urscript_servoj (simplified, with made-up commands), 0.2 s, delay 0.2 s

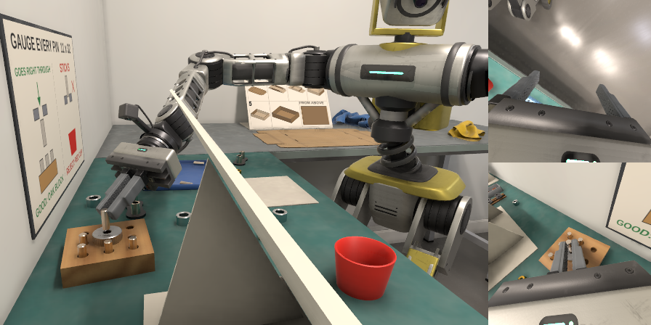R joints 89 39 -108 82 -144 23 65, 675 -155 878, 81 32 -50, 37 -93 0, 10. L joints 38 106 -31 112 105 -92 13, 303 463 960, 0 0 -100, 0 100 0, 110. Torso joints 331. Base. Camera 882 324 1096, -69 -67 -28, -70 71 3
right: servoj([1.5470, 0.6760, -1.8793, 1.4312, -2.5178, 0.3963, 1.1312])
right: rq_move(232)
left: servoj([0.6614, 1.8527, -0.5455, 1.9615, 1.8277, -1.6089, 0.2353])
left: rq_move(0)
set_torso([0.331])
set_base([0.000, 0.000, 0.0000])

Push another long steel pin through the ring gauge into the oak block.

right: servoj([1.5143, 0.6726, -1.8612, 1.4183, -2.5474, 0.3913, 1.1392])
right: rq_move(255)
left: servoj([0.6605, 1.8509, -0.5441, 1.9605, 1.8267, -1.6100, 0.2358])
